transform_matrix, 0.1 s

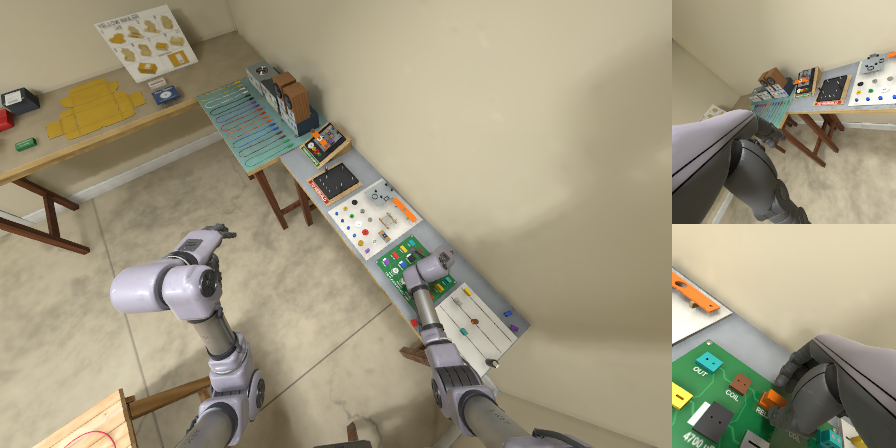R 447 -417 50, 5 -4 -100, 51 -86 6, 25, tips 15 27 124, 22 67 125, 5 67 125, -11 40 65, -27 38 58. L 427 265 373, 6 6 -100, -99 15 -5, 96, tips 15 12 123, 26 -105 124, 5 -106 125, -16 -106 122, -40 -102 103. Base. Head -6 64. Camera 221 -6 930, 43 -4 -90, -10 -100 0
right matrix: 0.860 0.508 0.051 0.447 0.510 -0.859 -0.043 -0.417 0.022 0.063 -0.998 0.050; gripper: 0.025; thumb: 0.015 0.027 0.124; index: 0.022 0.067 0.125; middle: 0.005 0.067 0.125; ring: -0.011 0.040 0.065; little: -0.027 0.038 0.058
left matrix: -0.149 -0.987 0.065 0.427 -0.986 0.153 0.062 0.265 -0.071 -0.055 -0.996 0.373; gripper: 0.096; thumb: 0.015 0.012 0.123; index: 0.026 -0.105 0.124; middle: 0.005 -0.106 0.125; ring: -0.016 -0.106 0.122; little: -0.040 -0.102 0.103
base: 0.000 0.000 0.000
head: -0.099 1.122

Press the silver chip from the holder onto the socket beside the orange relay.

right matrix: 0.860 0.508 0.051 0.441 0.510 -0.859 -0.042 -0.419 0.022 0.062 -0.998 0.069; ring: -0.011 0.040 0.066; little: -0.027 0.038 0.059
left matrix: -0.149 -0.987 0.065 0.428 -0.986 0.153 0.062 0.265 -0.071 -0.055 -0.996 0.373
